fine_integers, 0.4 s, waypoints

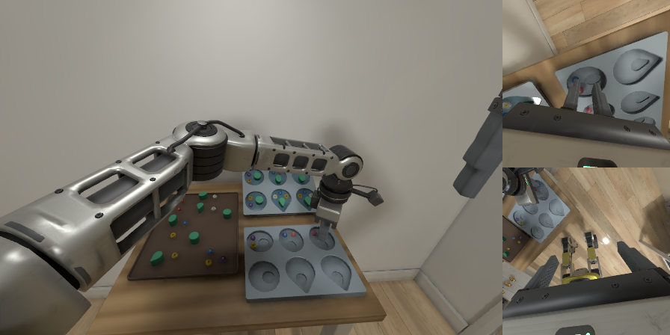R 344 -138 334, 0 0 -100, 0 -100 0, 110. L 523 24 38, 1 0 -100, -100 6 -1, 23. Base. Camera 122 40 431, 78 39 -49, 44 -90 0
34384,-13811,33356,-31406,-3,-11,11000,52280,2433,3814,-21509,22840,-89,2297,0,0,0

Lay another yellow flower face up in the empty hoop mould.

34387,-13804,33369,-31409,-4,-15,11000,44117,14491,6579,-21540,22860,21,2300,4,1,-3
